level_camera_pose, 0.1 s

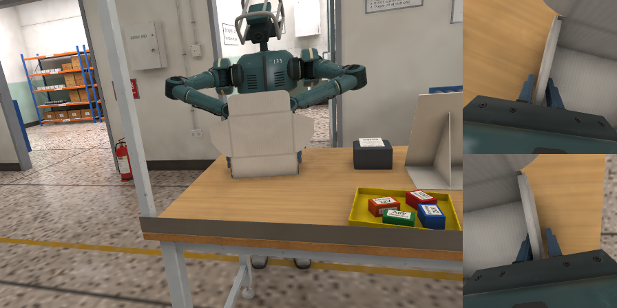R -33 387 1165, -5 93 -37, -100 -3 8, 24. L 198 387 1141, 1 93 -37, -99 4 9, 24. Base. Camera 414, -3 28 96, 99 11 0
R492597541495593463400497508024 L550597535501593463401504509024 B500500500

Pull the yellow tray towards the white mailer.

R492596541495593463400498508033 L550596535501593463401504509033
